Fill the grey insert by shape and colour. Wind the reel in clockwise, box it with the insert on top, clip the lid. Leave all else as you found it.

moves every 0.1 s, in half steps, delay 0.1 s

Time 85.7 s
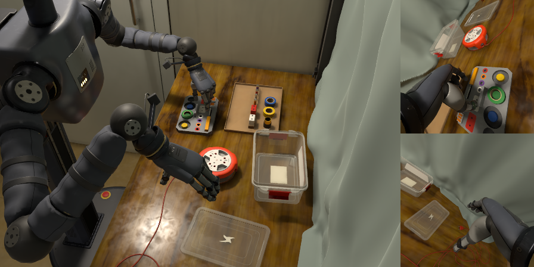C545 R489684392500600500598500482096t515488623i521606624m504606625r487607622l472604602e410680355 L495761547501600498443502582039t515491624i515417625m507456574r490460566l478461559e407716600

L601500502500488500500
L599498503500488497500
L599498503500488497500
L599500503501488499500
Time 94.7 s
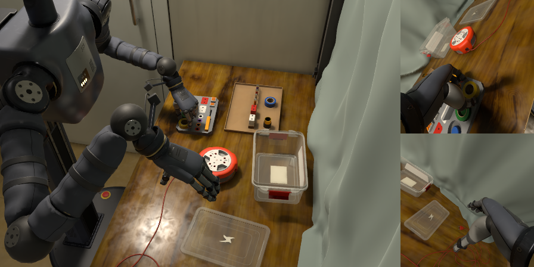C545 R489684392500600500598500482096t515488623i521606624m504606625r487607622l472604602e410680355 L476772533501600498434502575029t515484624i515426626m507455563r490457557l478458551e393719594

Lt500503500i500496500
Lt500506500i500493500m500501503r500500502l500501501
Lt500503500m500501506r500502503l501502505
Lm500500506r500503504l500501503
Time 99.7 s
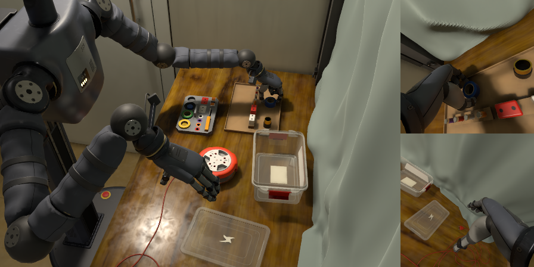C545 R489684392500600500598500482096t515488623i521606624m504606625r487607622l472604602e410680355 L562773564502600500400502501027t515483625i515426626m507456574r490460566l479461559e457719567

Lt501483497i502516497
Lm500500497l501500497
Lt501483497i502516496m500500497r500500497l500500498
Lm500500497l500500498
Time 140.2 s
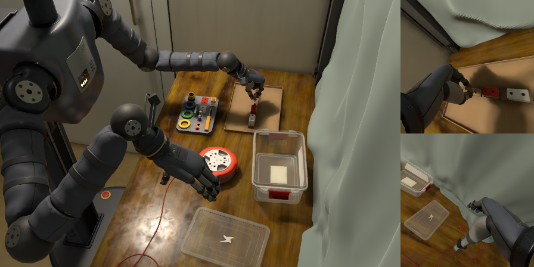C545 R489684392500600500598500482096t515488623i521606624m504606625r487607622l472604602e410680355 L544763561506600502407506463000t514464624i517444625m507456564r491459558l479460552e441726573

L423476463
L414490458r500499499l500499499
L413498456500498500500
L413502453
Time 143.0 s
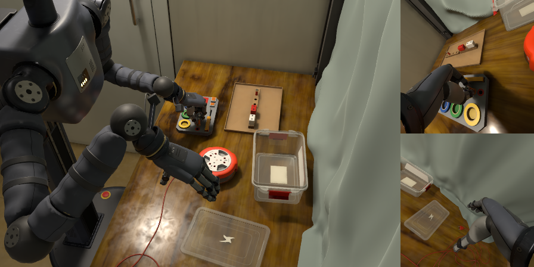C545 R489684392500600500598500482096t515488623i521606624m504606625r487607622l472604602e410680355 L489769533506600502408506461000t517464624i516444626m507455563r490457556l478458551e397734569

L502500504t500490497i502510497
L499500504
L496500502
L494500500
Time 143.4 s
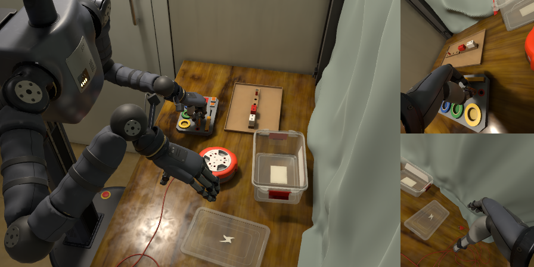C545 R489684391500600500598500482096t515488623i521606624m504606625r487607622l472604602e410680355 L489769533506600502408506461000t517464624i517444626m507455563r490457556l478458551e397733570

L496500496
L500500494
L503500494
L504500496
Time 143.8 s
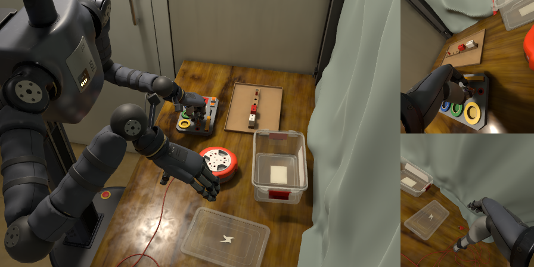C545 R489684392500600500598500482096t515488623i521606624m504606625r487607622l472604602e410680355 L488769533506600502408506461000t516463624i517443626m507455563r490457556l478458551e397733569

L504500498
L506500503
L506500505
L503500506
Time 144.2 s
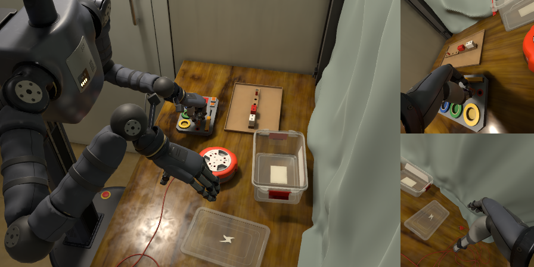C545 R489684392500600500598500482096t515488623i521606624m504606625r487607622l472604602e410680355 L489769533506600502408506461000t515463624i517444626m507455563r490457556l478458551e398734569

L499500507
L495500506
L493502502
L493502499
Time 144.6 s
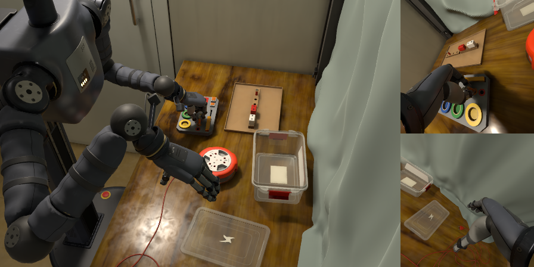C545 R489684391500600500598500482096t515488623i521606624m504606625r487607622l472604602e410680355 L489769534506600502408506461000t515463624i517444626m507455563r490457556l478458551e397733570

L494500495
L495500493
L501500496
L506500500
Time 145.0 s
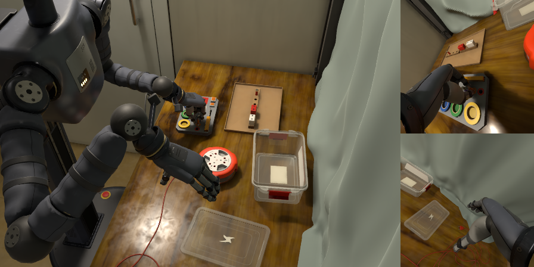C545 R489684392500600500598500482096t515488623i521606624m504606625r487607622l472604602e410680355 L488769533506600502408506461000t515463624i517444626m507455563r490457556l478458551e396733569

L506502503
hold
hold
hold
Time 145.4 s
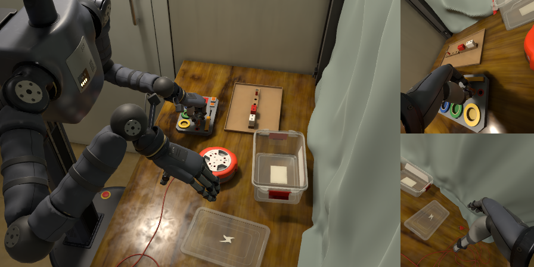C545 R489684392500600500598500482096t515488623i521606624m504606625r487607622l472604602e410680355 L489770533506600502408506461000t515463624i517444626m507455563r490457556l478458551e397734569

L500504500
L500510500
L500510500
L500508500
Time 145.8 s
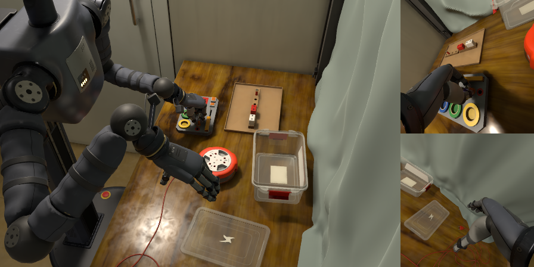C545 R489684392500600500598500482096t515488623i521606624m504606625r487607622l472604602e410680355 L489771533506600502408506461000t515463624i517444626m507455563r490457556l478458551e397734569

L500506500
hold
hold
hold
L500498500t501495498i500506498
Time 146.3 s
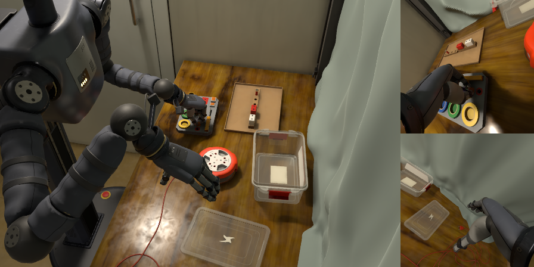C545 R489684392500600500598500482096t515488623i521606624m504606625r487607622l472604602e410680355 L489772533506600502408506461000t515463624i517444626m507455563r490457556l478458551e397734569

L500496500t500499500i500501500
L500496500t500501500i500498500
Lt500502500i500497500
Lt500504500i500496500
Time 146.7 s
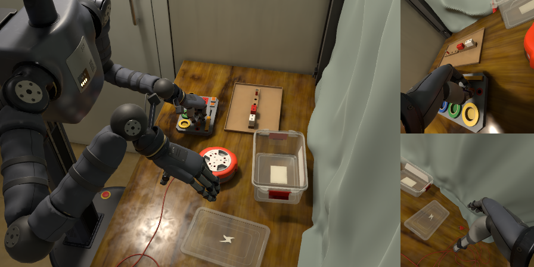C545 R489684392500600500598500482096t515488623i521606624m504606625r487607622l472604602e410680355 L489771533506600502408506461001t515465624i516442626m507455563r490457556l478458551e397734569

Lt500506500i499494500m500500502r500501502l500501501
Lt500504500m500503504r500502504l501503503
Li499497499m500501507r500501503l500501504
L500496500t500502500i499498499m500500504r500501506l500501503
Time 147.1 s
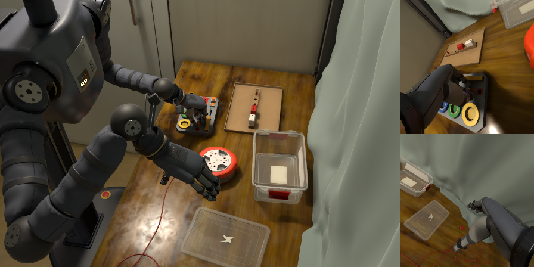C545 R489684392500600500598500482096t515488623i521606624m504606625r487607622l472604602e410680355 L489771533506600502408506461009t515470624i516437626m507456564r490458558l478459552e397734569

L500482500m500500503l500501505
L503464503m500500502r500501505
L521454516r500500502l501500504
L541454532m500500502r500500502l501500502e545498519
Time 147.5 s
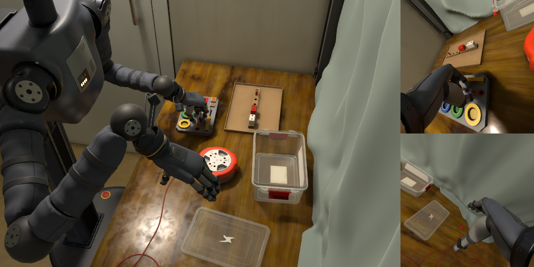C545 R489684392500600500598500482096t515488623i521606624m504606625r487607622l472604602e410680355 L489767533506600502408506461011t515472624i515435625m507457570r490459564l478461558e397734569

L563472546500502500500m500500502
L578490557m500500502
L584498562m499500502
L584500562m499500502
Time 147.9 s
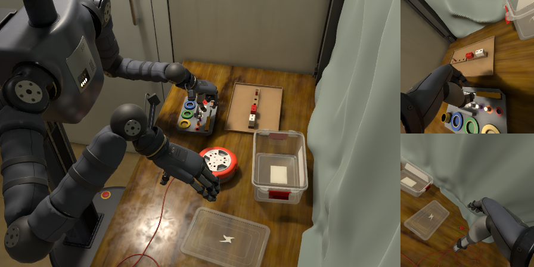C545 R489684392500600500598500482096t515488623i521606624m504606625r487607622l472604602e410680355 L502761543506600502408506462011t515472624i515435625m507457572r490460566l479461560e408733573

L582500561
L582498561500502500500m500499502
L584498562m500499501
L584500562
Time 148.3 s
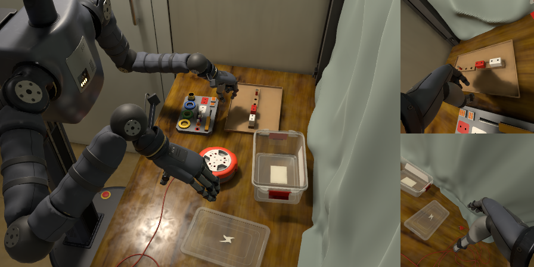C545 R489684391500600500598500482096t515488623i521606624m504606625r487607622l472604602e410680355 L520761556505600502407505462011t515472624i515434625m506457574r490460566l479461560e422730577

L582500561501500499500
L581500560e562474512
L572504552
L559508545
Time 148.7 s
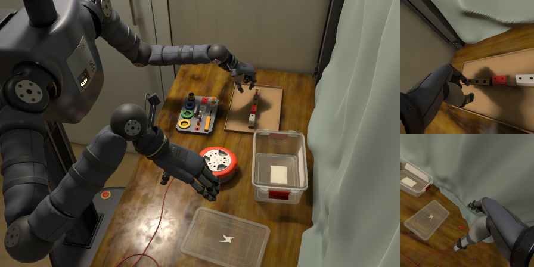C545 R489684392500600500598500482096t515488623i521606624m504606625r487607622l472604602e410680355 L538761570505600502407505463011t515472624i515434625m506457574r490460566l479461560e436725580

L540516531501502499500
L522520517
L509514505
hold
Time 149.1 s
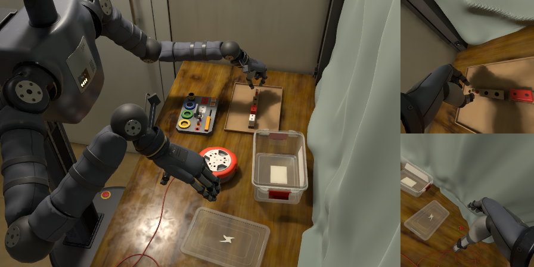C545 R489684392500600500598500482096t515488623i521606624m504606625r487607622l472604602e410680355 L548764577505600502407506464011t515472624i515434625m506457574r490460566l479461560e443722580

L499502499
hold
hold
hold
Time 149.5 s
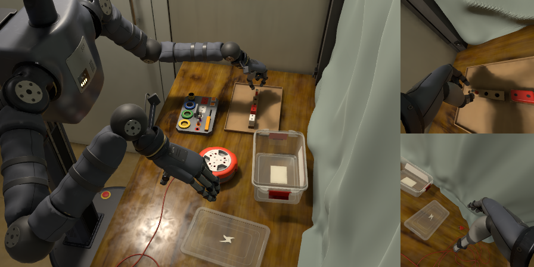C545 R489684392500600500598500482096t515488623i521606624m504606625r487607622l472604602e410680355 L548765577506600502407506464011t515472624i515434625m506457574r490460566l479461560e443722580

L500516500
L500532497
L500534497
L500526497
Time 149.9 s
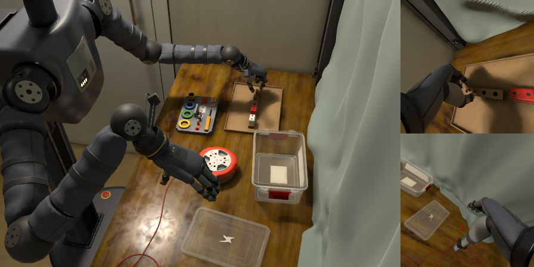C545 R489684392500600500598500482096t515488623i521606624m504606625r487607622l472604602e410680355 L548769577506600502407506464011t515472624i515434625m506457574r490460566l479461560e443723579

L500514500
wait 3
L500500500
Lt500496500i500503500
Lt500495500i500504500
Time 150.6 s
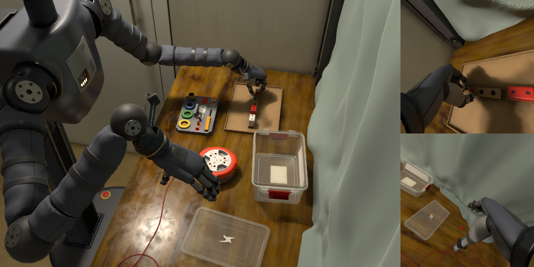C545 R489684392500600500598500482096t515488623i521606624m504606625r487607622l472604602e410680355 L549772576506600502407506464011t515472624i515434625m506457574r490460566l479461560e443723578

Lt500495500
Lt500496500i500504500
Lt500496500i500504500
Lt500496500i501504500
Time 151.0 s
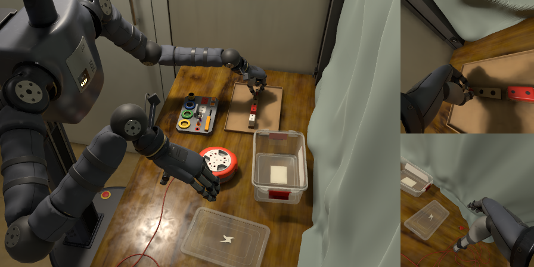C545 R489684392500600500598500482096t515488623i521606624m504606625r487607622l472604602e410680355 L549772576506600502407506464003t515466624i515439625m506456574r490460566l479461560e443723577

Lt500496500i501505500
Lt500501500i500503500
Lt500496499i500504499
Lt501491497i501507497m500500497r500500497l500500498
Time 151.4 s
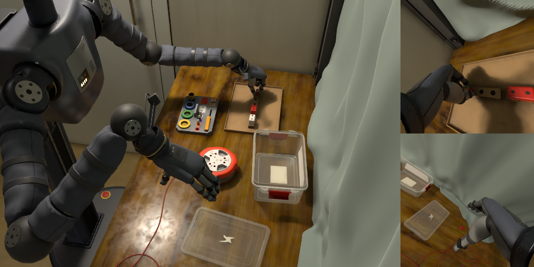C545 R489684392500600500598500482096t515488623i521606624m504606625r487607622l472604602e410680355 L549772576506600502407506464001t515465625i516442626m506456574r490460566l479461560e443723577

Lt501488496i501508497l501500497
Lt501488496i501509497m500500497r500500497
Lm500500497r500500497l501499497
Lt502490497m500500497
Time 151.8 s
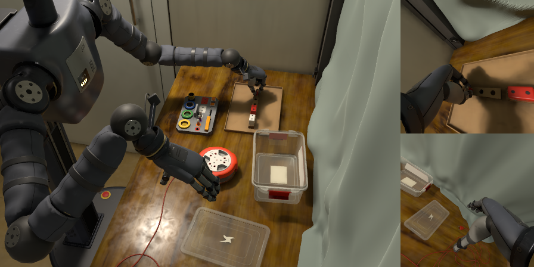C545 R489684392500600500598500482096t515488623i521606624m504606625r487607622l472604602e410680355 L548772576506600502407506464000t514463624i516443625m506456571r490460563l479461557e443723577

Lm500500497r500500497l500500498
L499498501m500500497r500500497l500500498
L499484501
L500466500m500500497r500499497l500499498
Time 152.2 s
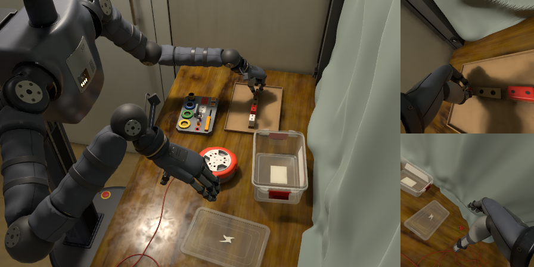C545 R489684392500600500598500482096t515488623i521606624m504606625r487607622l472604602e410680355 L548771577506600502407506464000t515463624i516443625m506456568r491460559l479461554e443723578

L493444493
L479434484m500500497r499499498l500499498
L457448464
L436470448
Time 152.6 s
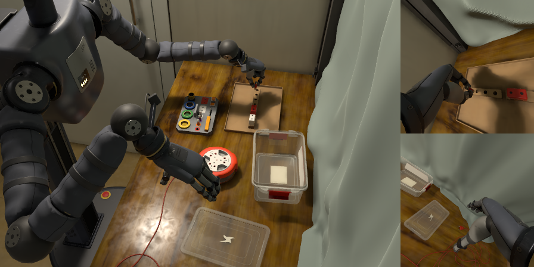C545 R489684392500600500598500482096t515488623i521606624m504606625r487607622l472604602e410680355 L545759574506600502407507464000t515463624i516443625m506456565r490459557l479459552e441723580

L425488440499498501500m500499498r500498499l500499499
L420496436
L422502435e446520491
L420502436e447518490
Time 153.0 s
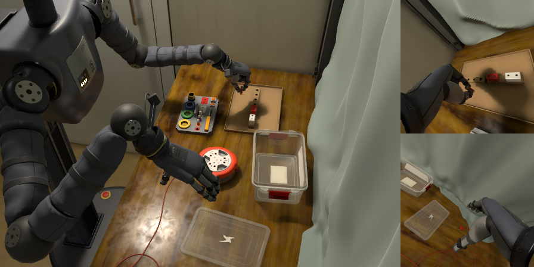C545 R489684392500600500598500482096t515488623i521606624m504606625r487607622l472604602e410680355 L529757561506600502407506463000t515463624i516443625m506455563r490457556l478458551e431727579

L420502436e450518484
L420502436e451518480
L422502435500498500500e452516476
L422502435
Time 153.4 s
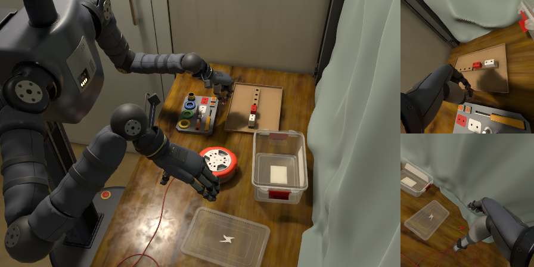C545 R489684392500600500598500482096t515488623i521606624m504606625r487607622l472604602e410680355 L512757547506600502408507462000t515463624i516443625m506455562r490457556l478458551e419731576

L423500436
L423500439
L434506445
L445512456500498503500
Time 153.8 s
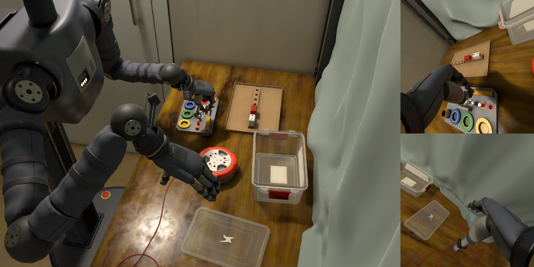C545 R489684391500600500598500482096t515488623i521606624m504606625r487607622l472604602e410680355 L495757533507600502408507462000t515463624i516443625m506455562r490457556l478458551e408734570

L463518469
L479522484
L493514493t503490497e495498506
Le502498507
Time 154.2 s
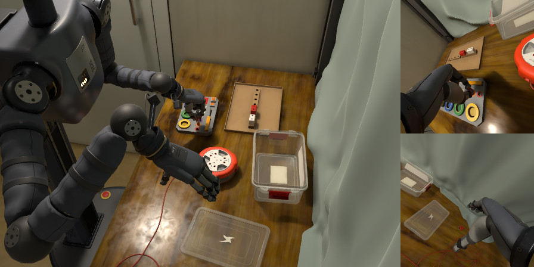C545 R489684391500600500598500482096t515488623i521606624m504606625r487607622l472604602e410680355 L488761527506600502408506461000t515463624i516443625m506455562r490457556l478458551e401735566

hold
hold
L500514500
L500528500
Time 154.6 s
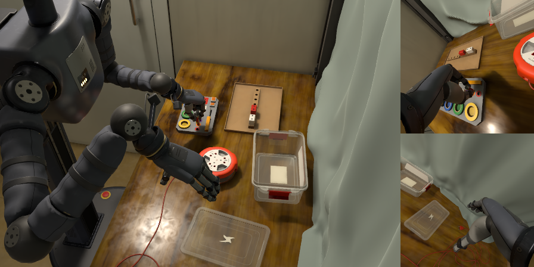C545 R489684391500600500598500482096t515488623i521606624m504606625r487607622l472604602e410680355 L488761527506600502408506461000t515463624i516443625m506455562r490457556l478458551e402735567

L500532500
L500532500
L499526501
L499516501
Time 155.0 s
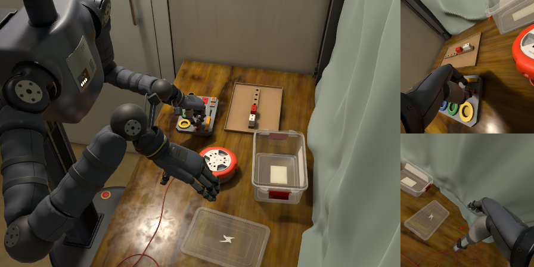C545 R489684392500600500598500482096t515488623i521606624m504606625r487607622l472604602e410680355 L488768527505600502408506461000t515463624i516443625m506455562r490457556l478458551e400734567

L500508500
hold
L500500500
hold
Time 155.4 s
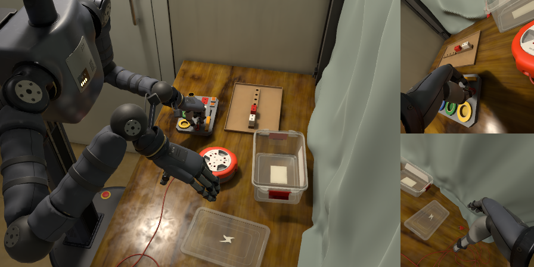C545 R489684391500600500598500482096t515488623i521606624m504606625r487607622l472604602e410680355 L488770527505600502408506461000t515463624i516443625m506455562r490457556l478458551e399734567

L500500500
L500504500
L500508500
L500510500
L500510500
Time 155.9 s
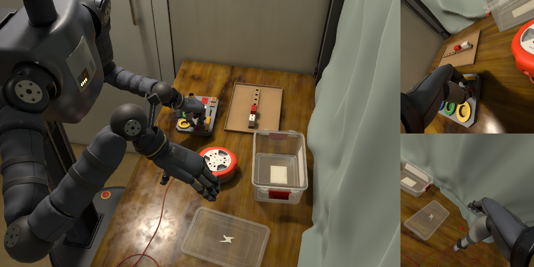C545 R489684391500600500598500482096t515488623i521606624m504606625r487607622l472604602e410680355 L488771527505600502408506461000t515463624i516443625m506455562r490457556l478458551e399734567

hold
hold
hold
L500498500t501495499i501505499
L500496500t500501500i500501500
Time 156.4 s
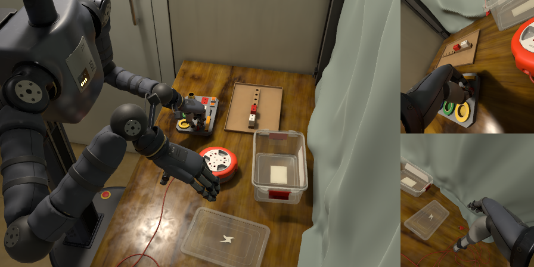C545 R489684392500600500598500482096t515488623i521606624m504606625r487607622l472604602e410680355 L488772527505600502408506461000t515463624i516443625m506455562r490457556l478458551e399734567

L500496500t500501500i500499500
Lt500502500i499497500
Lt500503500i499496500
L500498500t500505500i499495500m500500502r500501502l500501501
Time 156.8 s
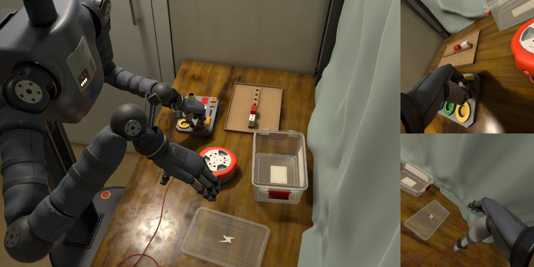C545 R489684392500600500598500482096t515488623i521606624m504606625r487607622l472604602e410680355 L488771527505600502408506461002t515465625i516441626m506455562r490457556l478458551e399734567

L500490500m500503504r500503503l501502505
L500480500m500501505r500501505l500501504
L500470500m500501508r500501503l501502504
L501468501r500499505l500501504
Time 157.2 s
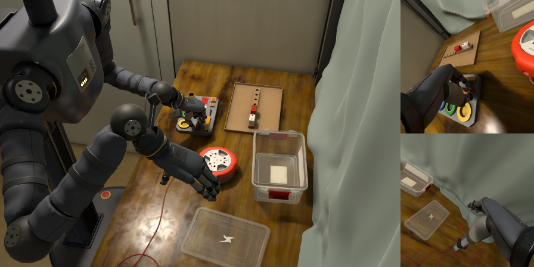C545 R489684392500600500598500482096t515488623i521606624m504606625r487607622l472604602e410680355 L488769527506600502408506461008t515470625i515437626m506457566r490459559l478460554e399734567

L501478501m500500505r500501505l501501504
Lr500501505
Lm500500502r500500502
Lr500500501l500500501
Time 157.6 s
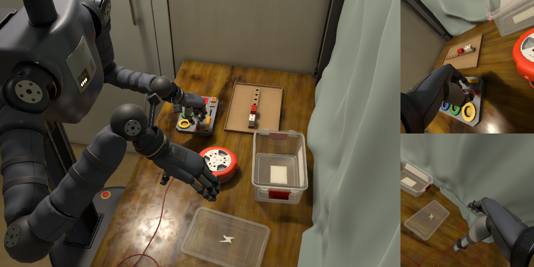C545 R489684392500600500598500482096t515488623i521606624m504606625r487607622l472604602e410680355 L488765527505600502408506461009t515470625i515436626m507457573r490460565l479461559e400735566

L501498501500502500500t500503500i500497500
L513488504500504500500t500507500i500493500
L530478506500508500500e533500517
L554482511500516500500
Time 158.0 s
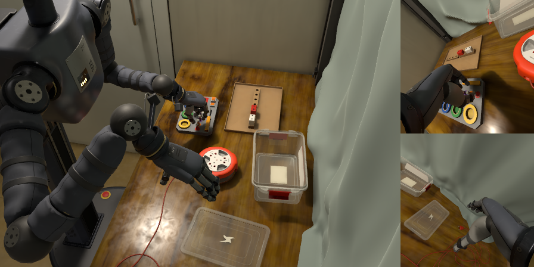C545 R489684391500600500598500482096t515488623i521606624m504606625r487607622l472604602e410680355 L490763528506600502407506463015t515474625i515432626m507457574r490460566l479461560e401735567

L577490516500524500500
L590496520499528501500
L595500521499530501500
L595500521500530500500
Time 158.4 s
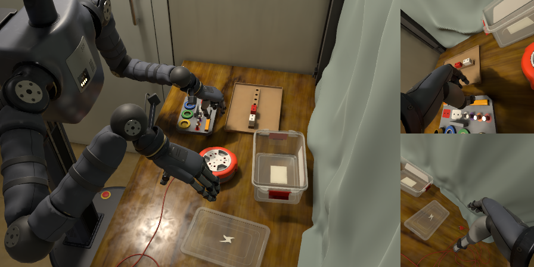C545 R489684392500600500598500482096t515488623i521606624m504606625r487607622l472604602e410680355 L507761531505600501402505481019t515477625i515429626m507457574r490460566l479461560e415733572

L595498521500528500500
L595498521497528500500
L592500521497528500500
L580504519500524500500
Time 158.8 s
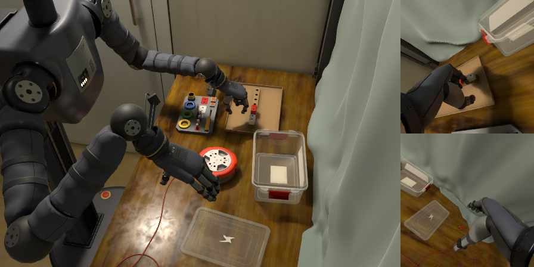C545 R489684391500600500598500482096t515488623i521606624m504606625r487607622l472604602e410680355 L528761536504600500400504502019t515477625i515429626m507457574r490460566l479461560e431728577

L566510514500520500500
L544516508499514499500
L523520505499508499500
L507514501
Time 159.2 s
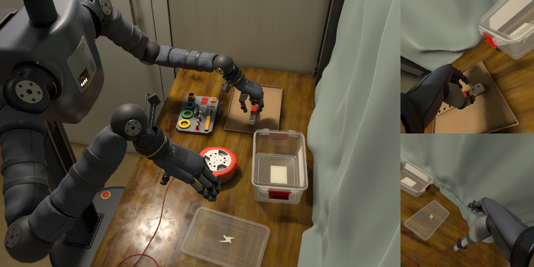C545 R489684392500600500598500482096t515488623i521606624m504606625r487607622l472604602e410680355 L540763538504600499401504515019t515477625i515429626m507457574r490460566l479461560e442723578

hold
L500502500
hold
L500502500
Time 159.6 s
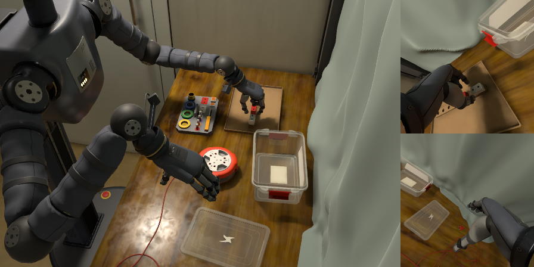C545 R489684392500600500598500482096t515488623i521606624m504606625r487607622l472604602e410680355 L541765538504600499401504516019t515477625i515429626m507457574r490460566l479461560e443723578

L500512497
L500522497
L501524499
L500520500
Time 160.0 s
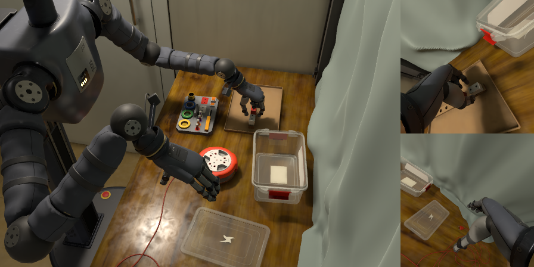C545 R489684392500600500598500482096t515488623i521606624m504606625r487607622l472604602e410680355 L541768538504600499401504516019t515477625i515429626m507457574r490460566l479461560e443723577

L500512500
hold
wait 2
Lt500493500i500506500
hold
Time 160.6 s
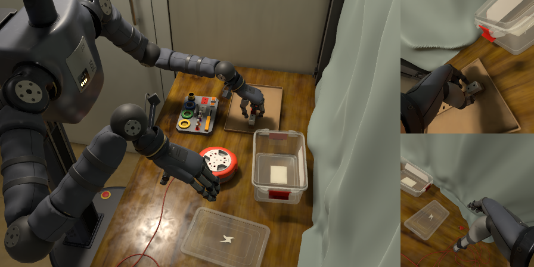C545 R489684392500600500598500482096t515488623i521606624m504606625r487607622l472604602e410680355 L541770538504600499401504516019t515477625i515429626m507457574r490460566l479461560e442724576

Li500507500
Lt500495500i500507500
Lt500495500i500507500
Lt500499499i500503499
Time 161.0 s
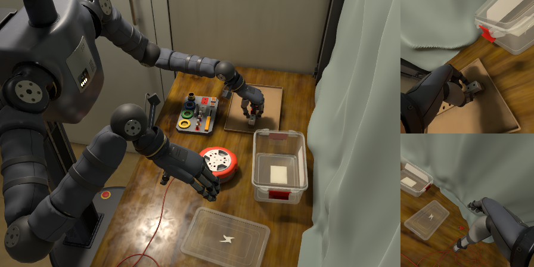C545 R489684392500600500598500482096t515488623i521606624m504606625r487607622l472604602e410680355 L541770538504600499401504516009t515471625i515436626m507457574r490460566l479461560e442724576

Lt501492497i502509497m500500499r500500499l500499499
Lt502485495i503515494m500500497r500500497l501500497
Lt502480493i503518493
Lm500500497r500500497l501500497
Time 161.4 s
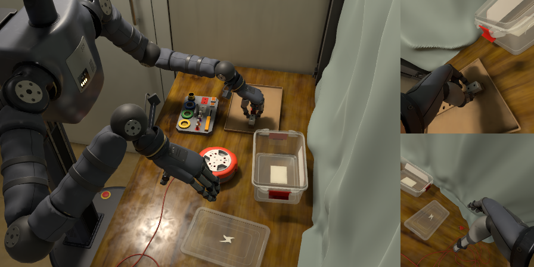C545 R489684392500600500598500482096t515488623i521606624m504606625r487607622l472604602e410680355 L541770538504600499401504516007t515470624i516439626m507457573r490460565l479461558e442724576

Lm500500497r500500497l501500497
Lt502481494m500500497
Lm500500497r500500497l500500498
hold
